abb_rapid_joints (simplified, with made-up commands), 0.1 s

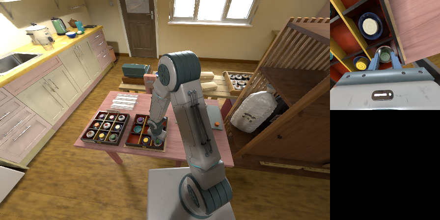R joints -20 36 10 133 -25 13 -98, 372 176 842, -1 0 -100, -48 -88 0, 32. Torso joints 561. Base. Camera 2 146 1570, 66 -4 -75, -5 -100 0
MoveAbsJ [-20.2,35.7,10.1,132.9,-24.8,13.5,-98.5], v10, fine, tool0;
g_MoveTo 32.3;
Set_torso [560.9];
Set_base [0.0,0.0,0.0];

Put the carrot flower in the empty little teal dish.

MoveAbsJ [-17.5,32.8,12.4,133.6,-24.2,15.9,-99.8], v150, fine, tool0;
